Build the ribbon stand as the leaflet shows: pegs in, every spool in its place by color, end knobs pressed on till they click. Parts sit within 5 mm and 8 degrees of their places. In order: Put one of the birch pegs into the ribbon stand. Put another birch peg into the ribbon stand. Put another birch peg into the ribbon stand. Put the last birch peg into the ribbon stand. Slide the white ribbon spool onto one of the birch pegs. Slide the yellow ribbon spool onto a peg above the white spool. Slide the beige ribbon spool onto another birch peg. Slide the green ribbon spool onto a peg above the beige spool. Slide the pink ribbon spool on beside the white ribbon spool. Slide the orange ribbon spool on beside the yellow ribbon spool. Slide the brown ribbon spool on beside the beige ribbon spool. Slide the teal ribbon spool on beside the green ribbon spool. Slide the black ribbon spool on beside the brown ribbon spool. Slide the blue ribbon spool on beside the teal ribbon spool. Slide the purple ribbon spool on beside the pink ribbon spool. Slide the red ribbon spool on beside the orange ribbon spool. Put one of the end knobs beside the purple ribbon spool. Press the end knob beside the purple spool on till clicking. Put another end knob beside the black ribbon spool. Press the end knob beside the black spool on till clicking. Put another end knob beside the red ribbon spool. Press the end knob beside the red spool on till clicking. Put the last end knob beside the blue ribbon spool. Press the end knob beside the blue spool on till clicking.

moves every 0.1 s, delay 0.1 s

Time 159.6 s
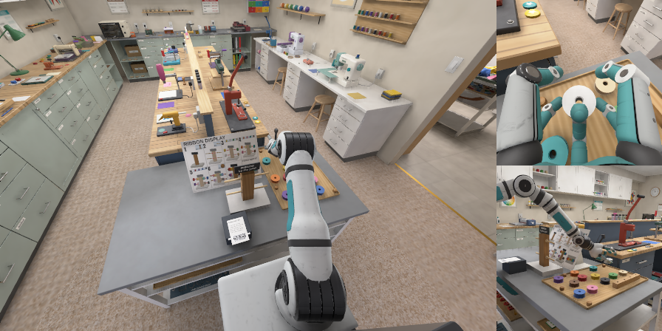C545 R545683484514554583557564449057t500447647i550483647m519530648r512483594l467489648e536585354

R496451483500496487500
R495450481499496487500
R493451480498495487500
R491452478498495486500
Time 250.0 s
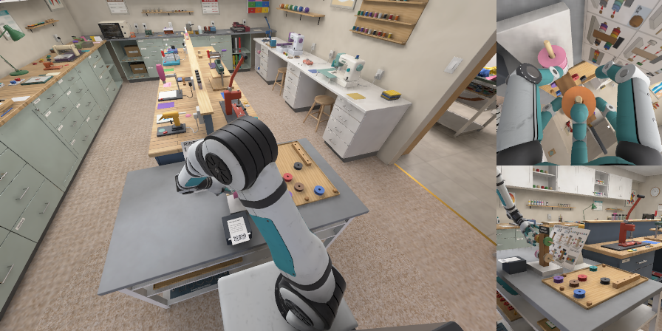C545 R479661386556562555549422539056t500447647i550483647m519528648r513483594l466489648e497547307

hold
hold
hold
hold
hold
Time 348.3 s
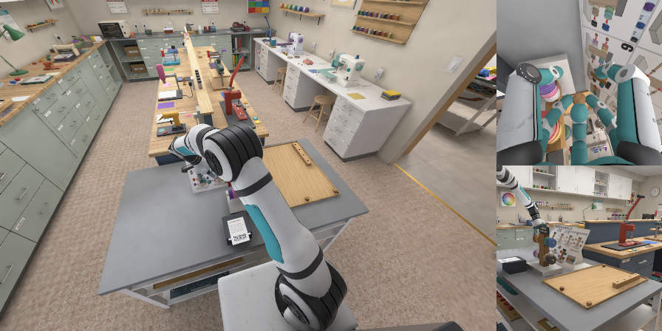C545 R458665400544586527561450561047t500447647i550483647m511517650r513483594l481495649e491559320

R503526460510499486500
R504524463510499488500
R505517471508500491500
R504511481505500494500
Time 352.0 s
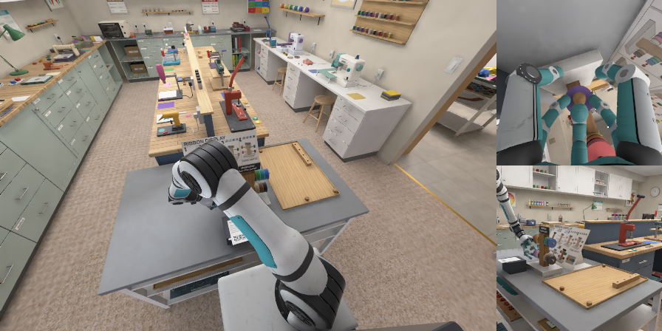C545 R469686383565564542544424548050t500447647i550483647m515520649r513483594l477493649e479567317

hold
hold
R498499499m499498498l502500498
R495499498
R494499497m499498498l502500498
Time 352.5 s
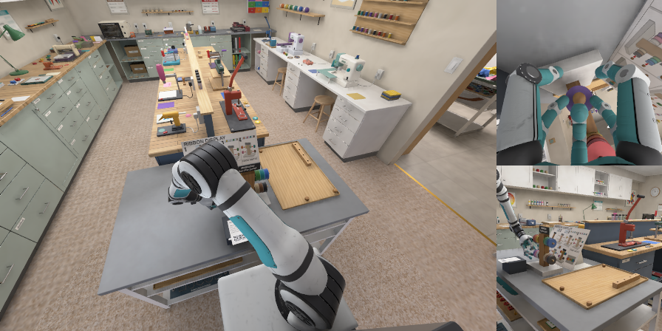C545 R468686383565564542544424548051t500447647i550483647m516522649r513483594l475492649e479567317

R495500497
R497500498
R499499500
hold
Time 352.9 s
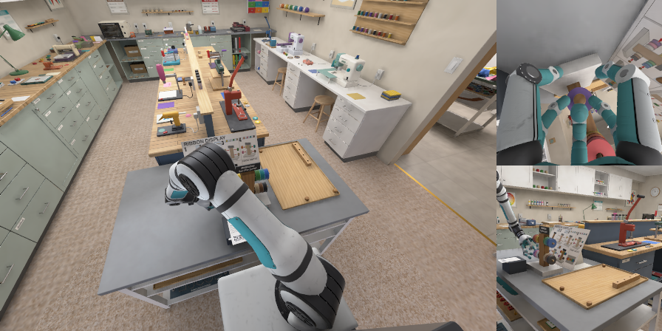C545 R466687382565564542544424548050t500447647i550483647m514520647r513483594l477492647e478568316

hold
hold
Rm496495500l506502500
R501499499
Rm496495500l506502500
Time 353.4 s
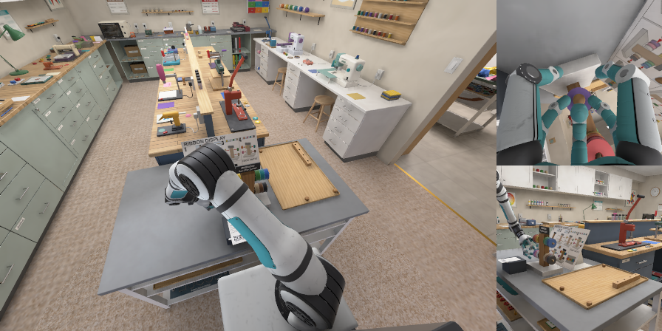C545 R466686382565564542544424548048t500447647i550483647m513518647r513483594l479493647e478568316

Rm496495500l506502500
Rm497495500l506502500
Rm497495500l506502500
Rm497495500l506502500
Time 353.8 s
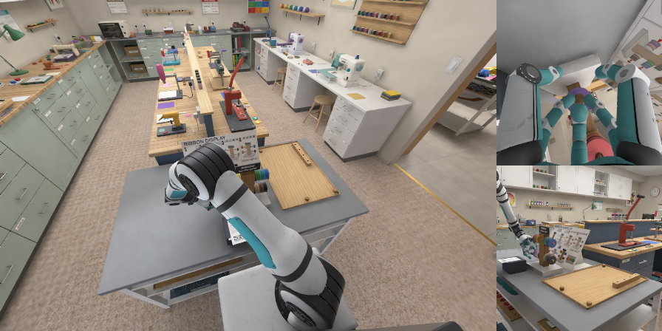C545 R466686382565564542544424548044t500447647i550483647m509513648r513483594l485495647e478568316

Rm496495499l505502499
Rm497496499
hold
hold
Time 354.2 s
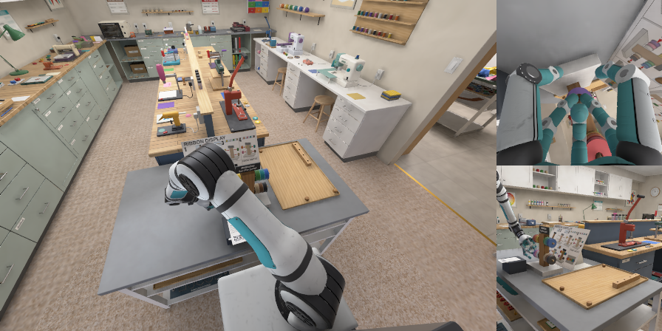C545 R466686382565564542544424548039t500447647i550483647m505507647r513483594l492497647e478568316

R502499500
R504498500
R506498501
R507498501
R508499501l500502501
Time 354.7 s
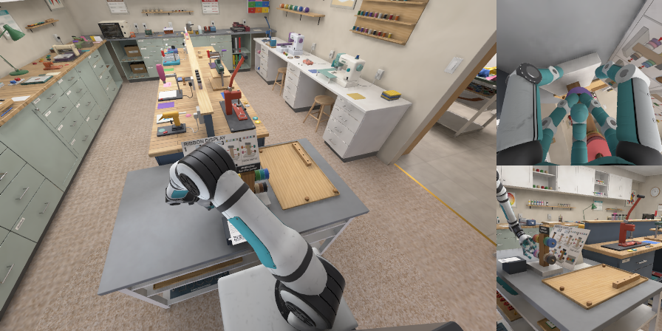C545 R467686382565564542544424548039t500447647i550483647m506506647r513483594l493496646e479568316

R508500502m497503500l499504501
R509500502m494506500l497507502
Rm493507500l496508501
R506499500m493508501l493509502
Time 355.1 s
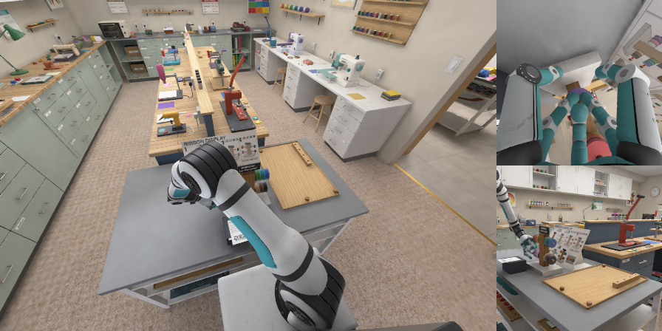C545 R468686383564564542544424548039t500447647i550483647m507505646r513483594l495496646e480567317

R506499500m493508501l492508501
hold
hold
hold
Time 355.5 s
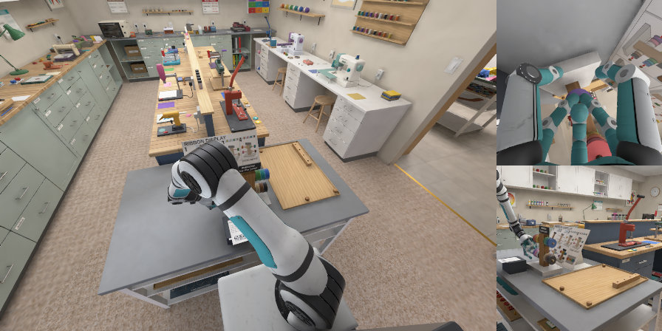C545 R468686383564564542544424548039t500447647i550483647m505506646r513483594l493497646e480567317

R505500500
R503500499
R501500498
R500499498
R500499499
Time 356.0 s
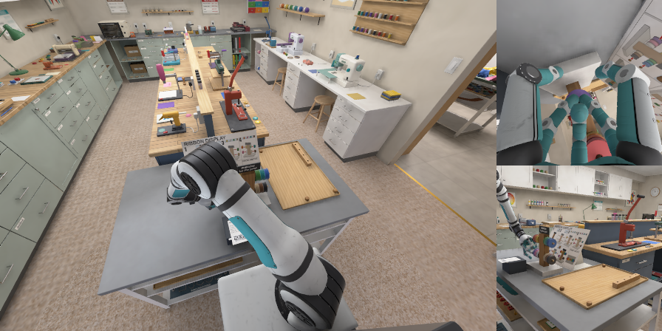C545 R467686382564564542544424548039t500447647i550483647m503508646r513483594l491499647e479567317

R499499499m503496500l503496500
Rm506493500l506492499
Rm506491499l508492498
Rm501498500
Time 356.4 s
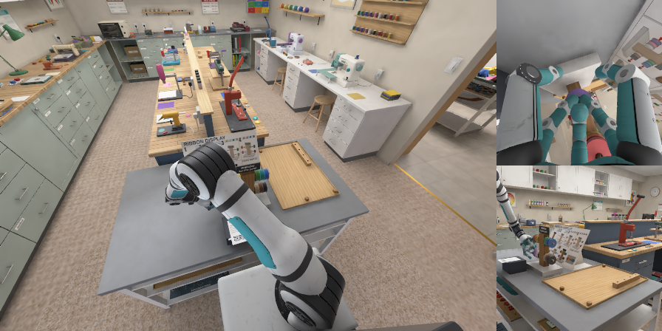C545 R466686382565564542544424548039t500447647i550483647m505507647r513483594l492497647e478568316

Rm498502500l500502500
Rl497504501
Rm498502500
Rm503506501l493501501
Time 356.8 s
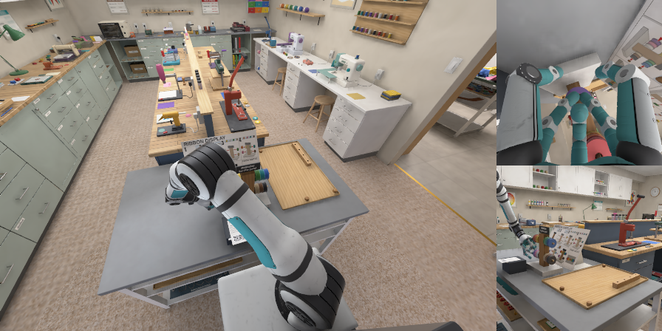C545 R466686382565564542544424548039t500447647i550483647m506505647r513483594l495495646e478568316

Rl493500501
Rm503505501l494499501
Rm503505501l494498501
Rm503505500l494498500
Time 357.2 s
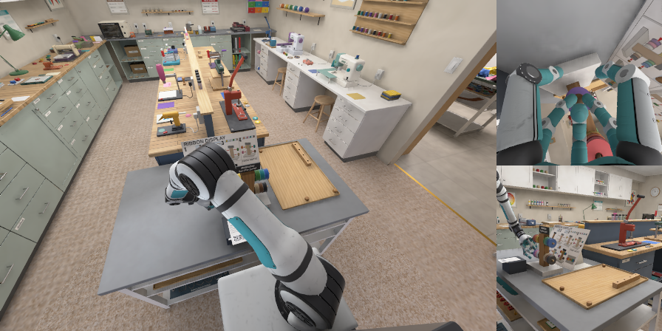C545 R466686382565564542544424548042t500447647i550483647m508511648r513483594l488496647e478568316

Rm504505500l494498500
Rm504505500l494498500
Rm504505500l494498500
Rm504505500l494498500
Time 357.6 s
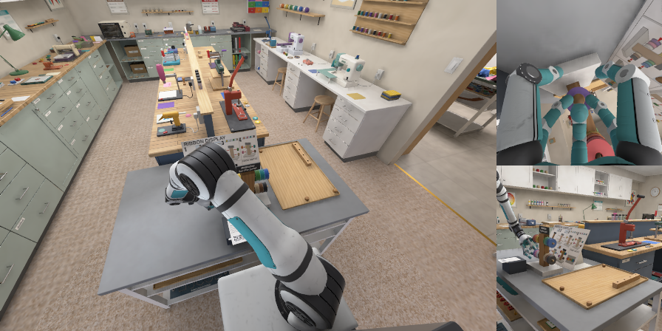C545 R466686382565564542544424548047t500447647i550483647m512516648r513483594l482494647e478568316

Rm503504499l495498500
hold
hold
hold
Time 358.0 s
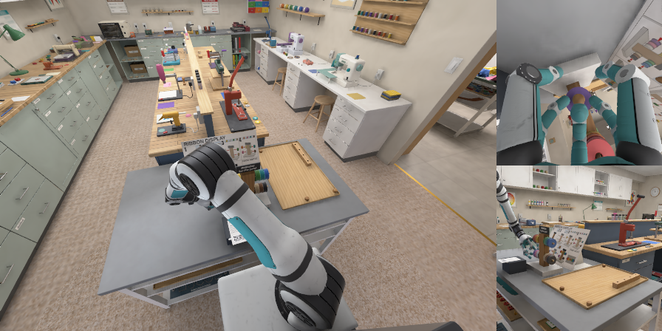C545 R466686382565564542544424548051t500447647i550483647m516521647r513483594l475492647e478568316

R504500500
R507500500
R508499501
R507499501
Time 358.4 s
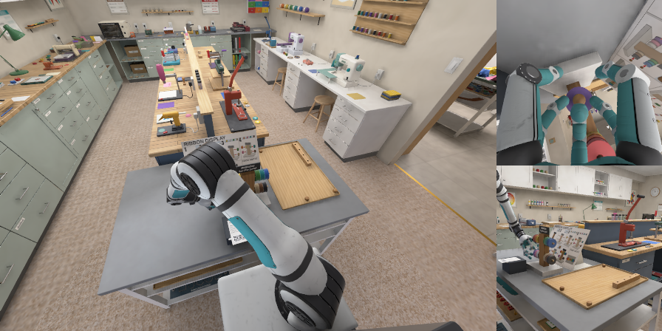C545 R468686382565564542544424548051t500447647i550483647m516521647r513483594l475492647e479568317

R508499501
R507499500
R505499500
hold
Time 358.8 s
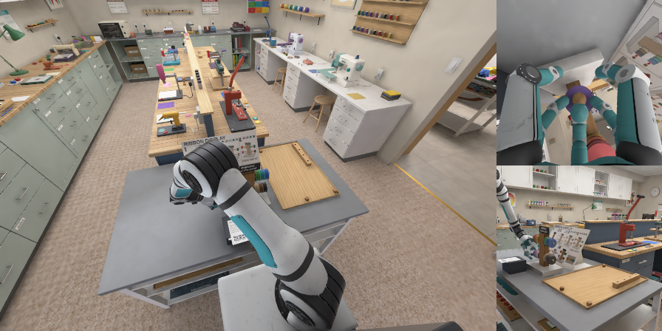C545 R470686383565564542544424548051t500447647i550483647m516521647r513483594l475492647e480567317

hold
hold
hold
Rm496495501l506502501
hold
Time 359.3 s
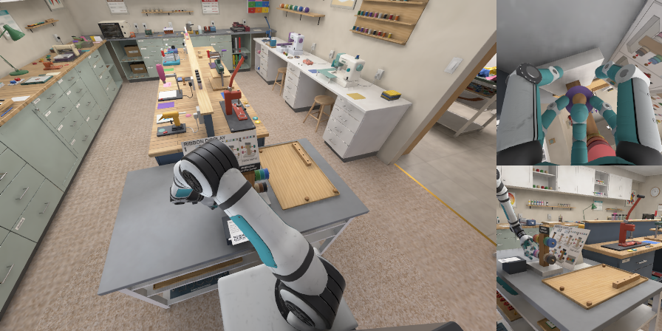C545 R470687383565564542544424548051t500447647i550483647m516521647r513483594l475492647e480567317

Rl507502500
Rm496495499l506502499
Rm497496499
Rm497496499l505502498
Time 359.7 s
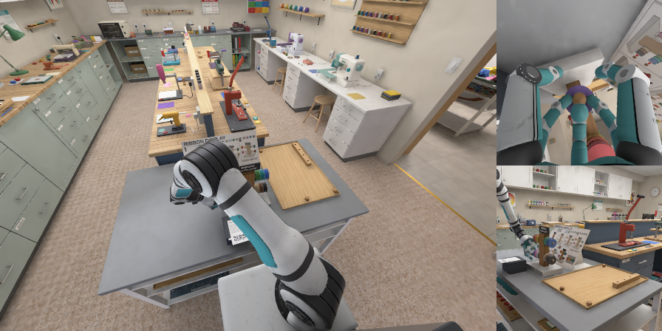C545 R470687383565564542544424548047t500447647i550483647m512516648r513483594l481494648e480567317

Rm495494497l507503496
Rm493492496l508504495
Rm492490494l509504495
Rm491490493l511505494
Rm490491493l512506493
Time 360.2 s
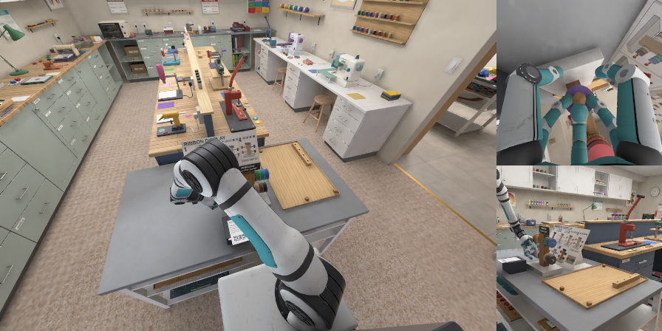C545 R471687383565564542544424548045t500447647i550483647m511514648r513483594l483494647e480567317

Rl512507493
hold
R499499499
R498499499
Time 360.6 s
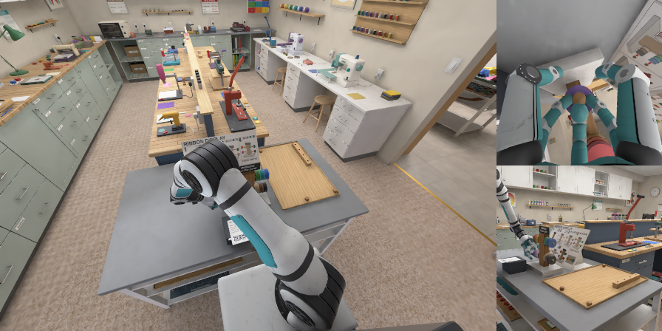C545 R471687383565564542544424548045t500447647i550483647m511514647r513483594l483494647e480567317

R498499498
R498499498
R499499499
hold
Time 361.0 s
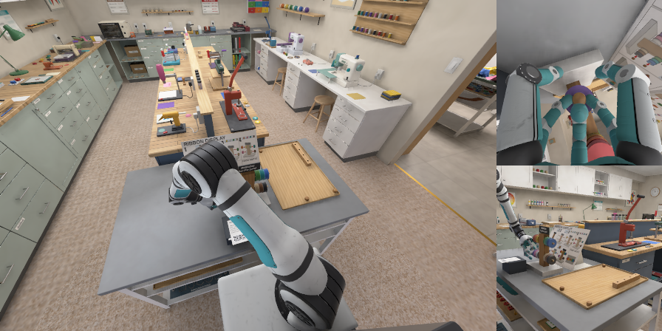C545 R469687383565564542544424548045t500447647i550483647m511514647r513483594l483494647e479567317

hold
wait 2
R501498499
R502497500
R505497500
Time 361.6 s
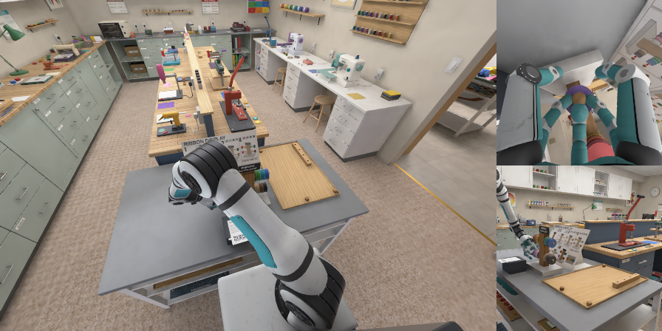C545 R469686383565564542544424548045t500447647i550483647m511514647r513483594l483494647e479567317

R507498501
R506498501
R503499500
R501501499
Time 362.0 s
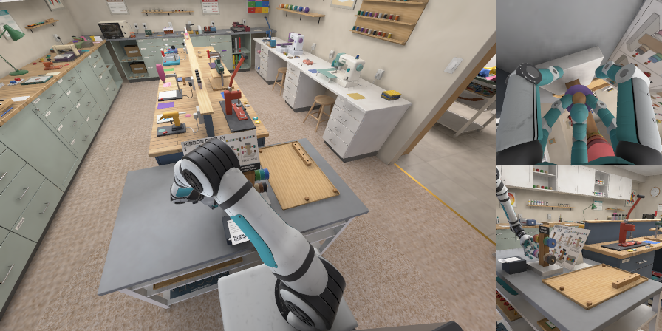C545 R471686383565564542544424548045t500447647i550483647m511514647r513483594l483493647e480566317

R501502499
R501501499
hold
hold
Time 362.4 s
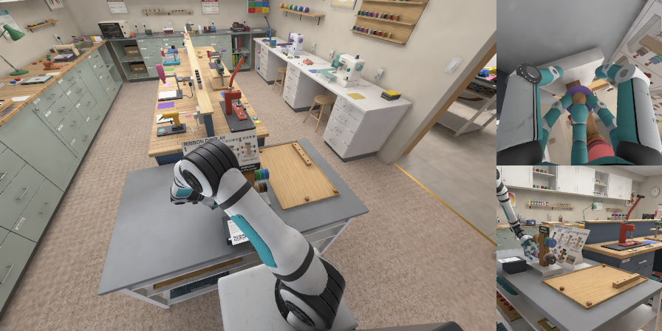C545 R471687383565564542544424548045t500447647i550483647m511514647r513483594l483494647e480567317

Rm504505500l494498500
hold
Rm504505500l494498500
Rm503505500
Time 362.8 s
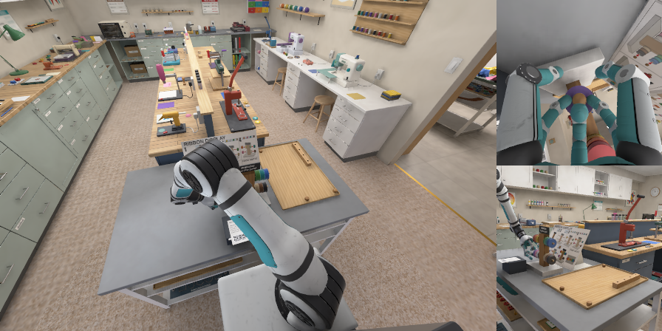C545 R471687383565564542544424548048t500447647i550483647m514517647r513483594l479492647e480567317

Rm501502500l499500500
Rl501500500
Rm499499501
hold
hold
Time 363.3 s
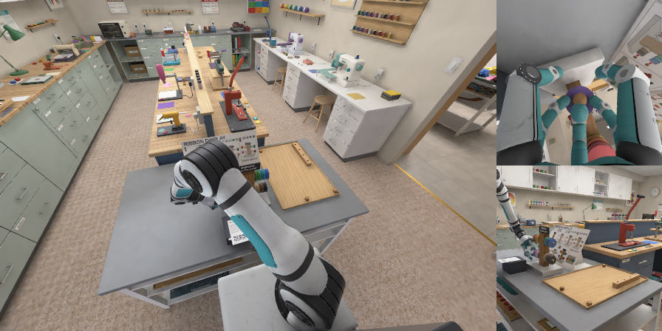C545 R471687383565564542544424548050t500447647i550483647m515519647r513483594l478492647e480567317

Rm498500500
R498496497
R494489494m498501499
R491484489500500501500m500501499
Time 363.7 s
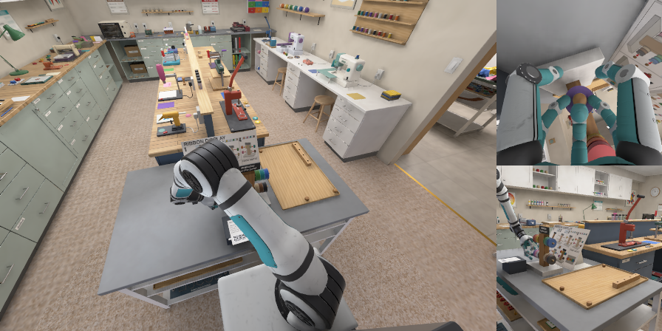C545 R470686383565564542544424548049t500447647i550483647m514519648r513483594l478492647e480566317

R491483485499501503500l499500500
R494483479497503506500
R499484472495505510500m501500500
R504485468493507513500m501500500
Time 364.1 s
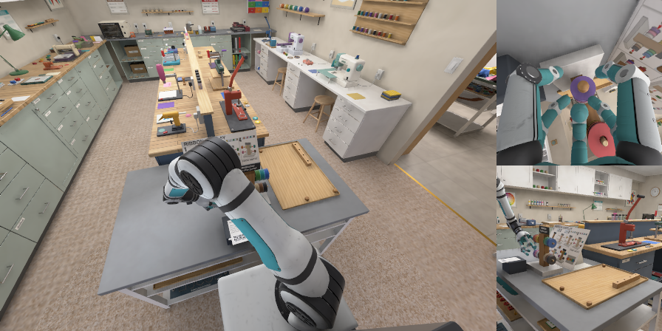C545 R466680376562568539548427549049t500447647i550483647m513520647r513483594l478492647e482560312

R509486468492508515500
R514489471492509515500
R519492475493509515500
R524495480493509515500
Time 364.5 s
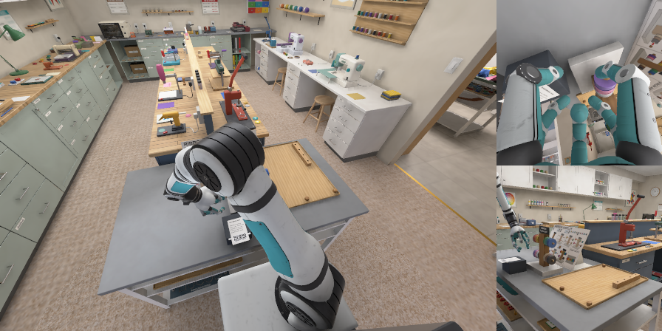C545 R469675362550583525567444549050t500447647i550483647m514519647r513483594l477492647e493548305

R530497485493509515500
R534500491493509515500
R538502495494510516500
R541504499495510516500
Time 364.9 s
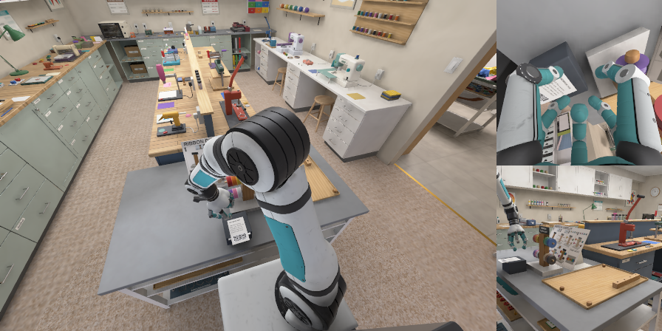C545 R480674355532594511584466543050t500447647i550483647m514520647r513483594l477492647e508539301

R544505502497510515500
R545505505499510515500
R546505507500511515500
R547506509501512514500
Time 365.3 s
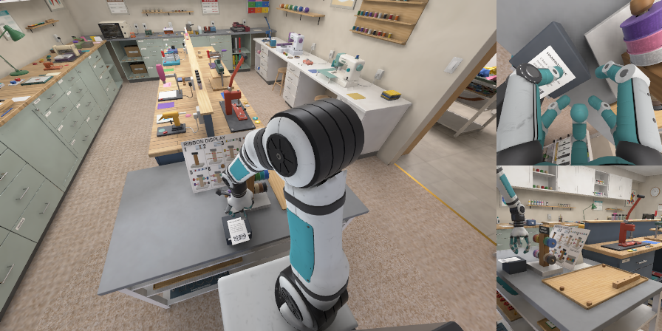C545 R498677356509600503595490531050t500447647i550483647m514519647r513483594l477492647e522535298

R547506511503512513500
R548506513505512512500
R548506515506513510500
R547507516506514509500
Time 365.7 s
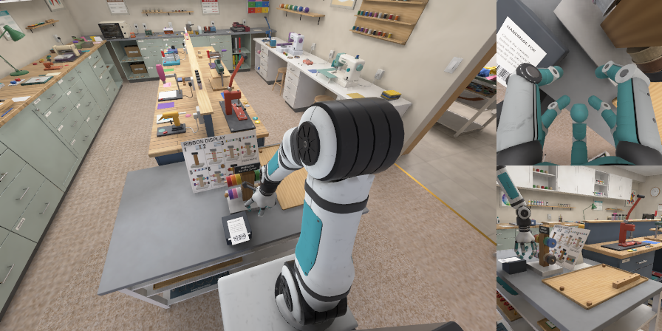C545 R517679361489599507599510513050t500447647i550483647m514519647r513483594l477492647e532534299

R546506518506514509500
R546506519507514509500
R545506519508514508500
R544506518509514507500
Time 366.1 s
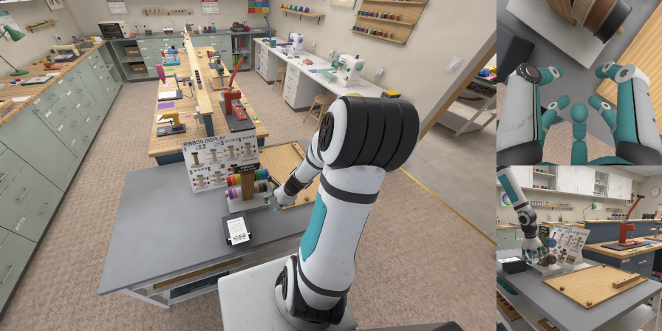C545 R537682369477595520597524493050t500447647i550483647m514519647r513483594l477492647e542536304

R543506518509514507500
R541506517510514507500
R541507516510514507500
R539507514511514506500
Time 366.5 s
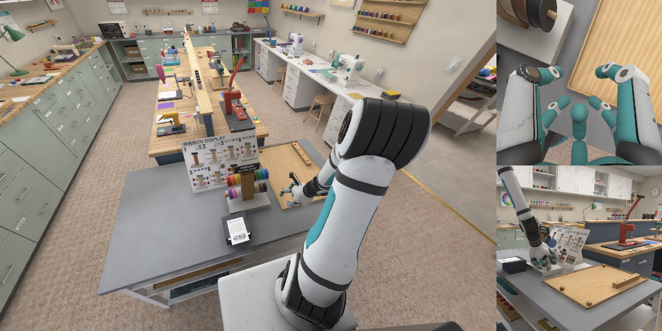C545 R556685378473589537590537477050t500447647i550483647m514519647r513483594l477492647e553540310

R538507513511514506500
R536507511511514505500
R534508509511513504500
R527506507509511503500
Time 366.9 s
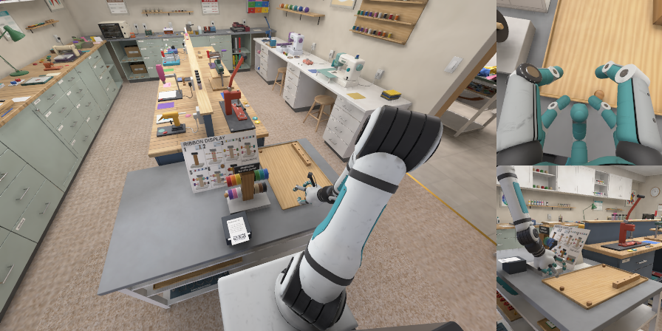C545 R573689384475579556579550465050t500447647i550483647m514519647r513483594l477492647e565546315

R517504504507507502500
R509502502504504501500
R504501501502503500500
R502499500
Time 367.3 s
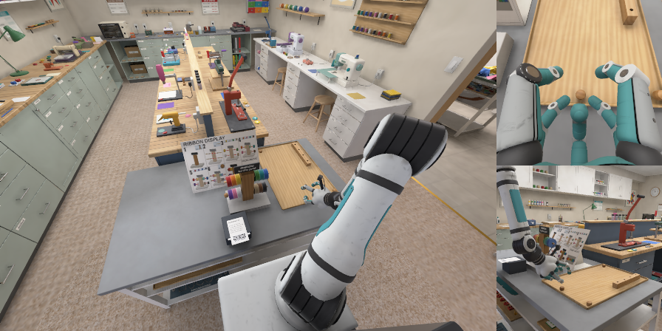C545 R582691387479572567573557462050t500447647i550483647m514519647r513483594l477492647e572551317

hold
hold
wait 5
R499500500
hold
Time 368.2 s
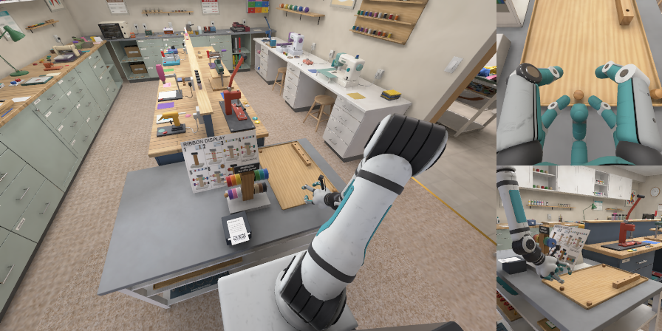C545 R583691387480571568573557461050t500447647i550483647m514519647r513483594l477492647e572551317

R499499499
hold
hold
R498505505
R496512511501500501500
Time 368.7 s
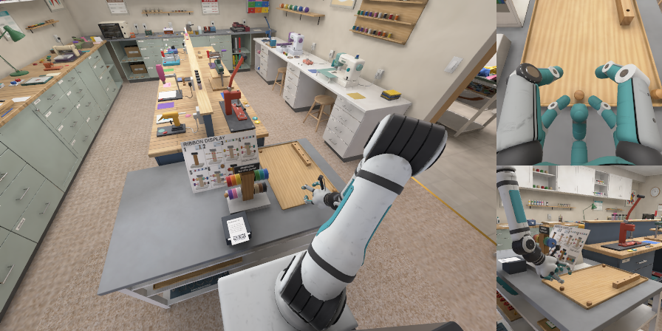C545 R582691387480571568573557461050t500447647i550483647m514519647r513483594l477492647e572551317

R496519509
R498522504
R499519501
R499513500
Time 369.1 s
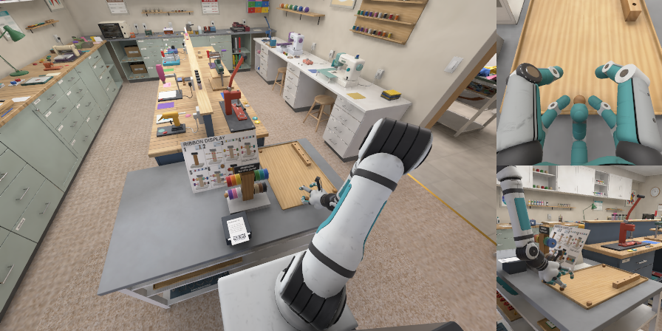C545 R581699391479570568572558462050t500447647i550483647m514519647r513483594l477492647e575557323

R500506499
R500502499
hold
hold
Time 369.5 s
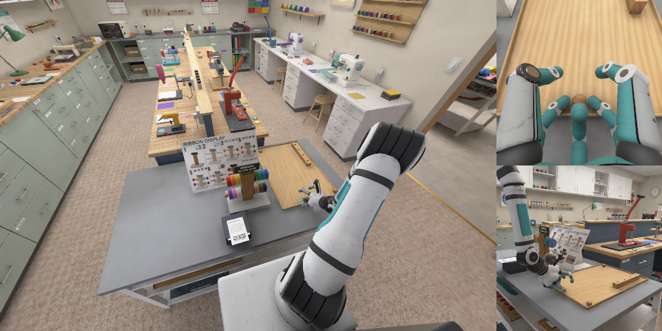C545 R581703391480570568572558462050t500447647i550483647m514519647r513483594l477492647e576561326

Rm498498500l503502500
hold
Rm498498500
Rm498498500l503501500
Rm498497500l503501500
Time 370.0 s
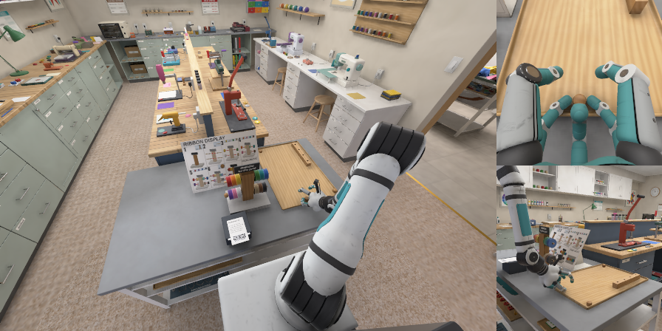C545 R581703391480570568572558462048t500447647i550483647m513518647r513483594l480494647e576561326

Rl503501500
Rl503501500
Rm498497500
Rl503501500
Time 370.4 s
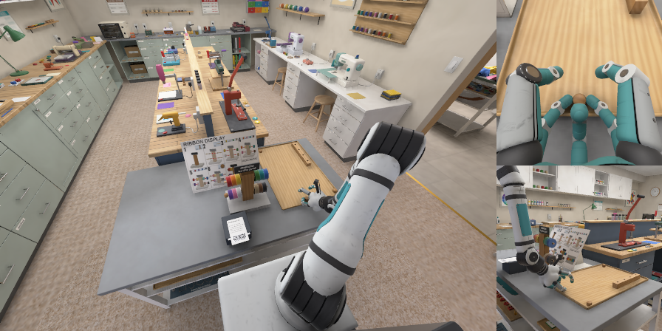C545 R581703391480570568572558462047t500447647i550483647m512516647r513483594l482494648e576561326

hold
hold
R500491499l502503500
R500483499
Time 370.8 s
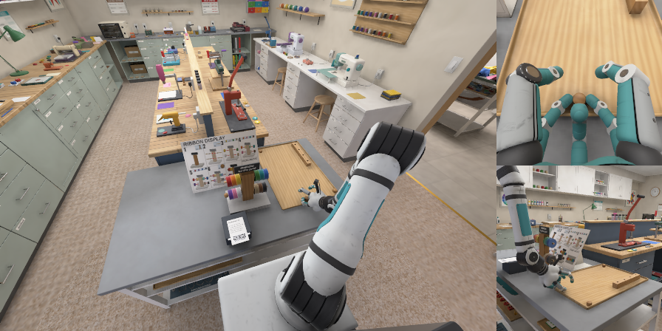C545 R581702391479570568572558462046t500447647i550483647m512515648r513483594l482493649e576561326

R500481499
R499483499
R499489499
hold
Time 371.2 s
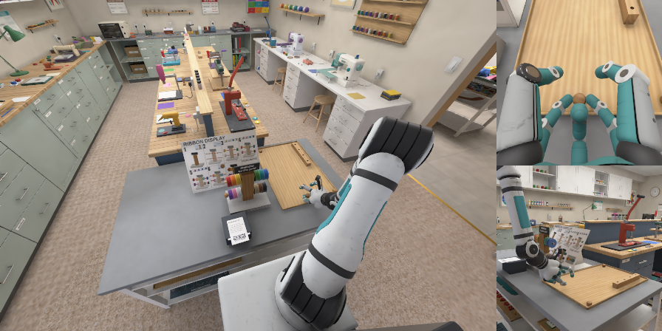C545 R581695391480570568572558462046t500447647i550483647m512515648r513483594l481495650e573555322

R500499500
hold
R500498499
R498492499499501501500
R495486500498502504500
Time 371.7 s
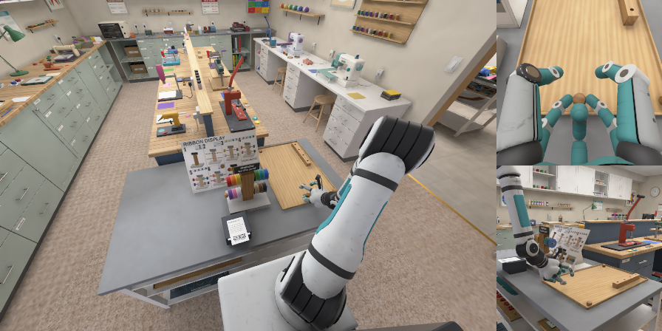C545 R581694391480570568572558462046t500447647i550483647m512515648r513483594l481495650e573554321

R490487500497503508500
R487491500495504512500
R484496500494505515500
R483498501494505516500
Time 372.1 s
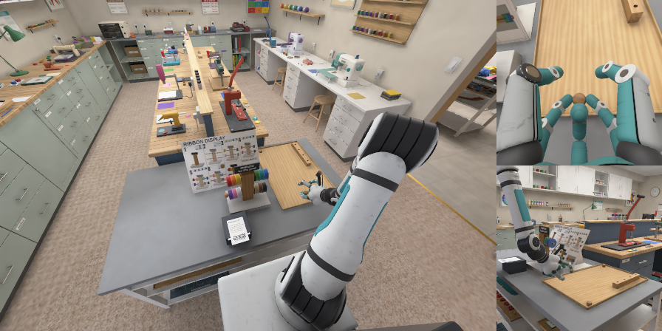C545 R576689391473571565561565454046t500447647i550483647m512515648r513483594l481495650e570551319

R483500501493505516500
R484500501492505516500
R484500501492505515500
R484499501492505515500
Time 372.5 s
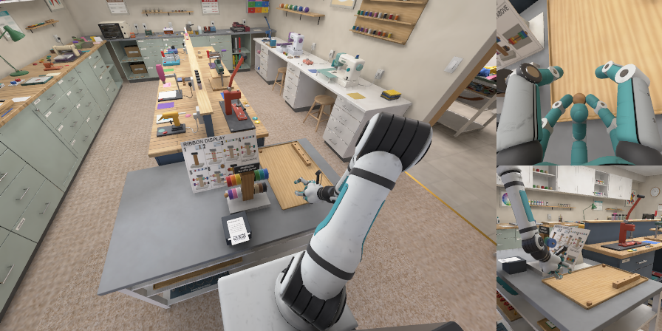C545 R569690392461570560540571442046t500447647i550483647m512515648r513483594l481495650e569552320

R484499500492505515500
R484499501492505515500
R485499501492505515500
R485498501491504516500
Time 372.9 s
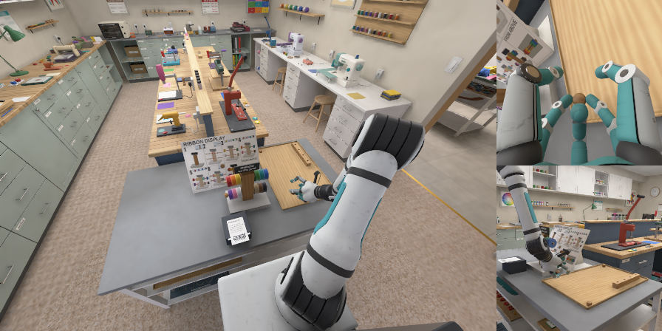C545 R561690392450567554519570431046t500447647i550483647m512515648r513483594l481495650e569554323

R485497501491504515500
R486497501491504515500
R486496501491504515500
R486496501490504515500
